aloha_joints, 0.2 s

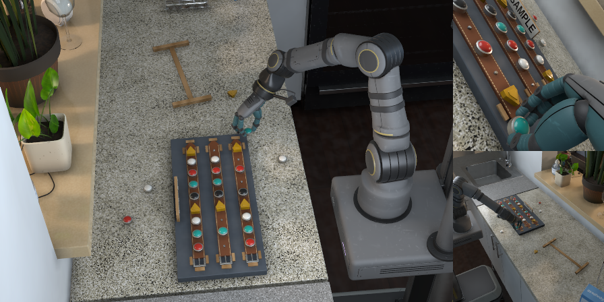R joints 83 20 35 111 34 44 -94, 386 -247 60, 0 -1 -100, 94 34 0, 18, tips 13 24 104, 20 54 105, 5 54 105. Torso joints 578. Base. Camera 512 1194 1481, -3 -69 -72, -100 7 -3
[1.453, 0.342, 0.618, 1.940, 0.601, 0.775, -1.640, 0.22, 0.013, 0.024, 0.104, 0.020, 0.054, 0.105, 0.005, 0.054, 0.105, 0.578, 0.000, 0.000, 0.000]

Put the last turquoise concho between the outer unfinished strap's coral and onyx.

[1.410, 0.226, 0.704, 2.078, 0.690, 0.740, -1.656, 0.04, 0.014, 0.036, 0.101, 0.019, 0.048, 0.103, 0.005, 0.049, 0.102, 0.578, 0.000, 0.000, 0.000]
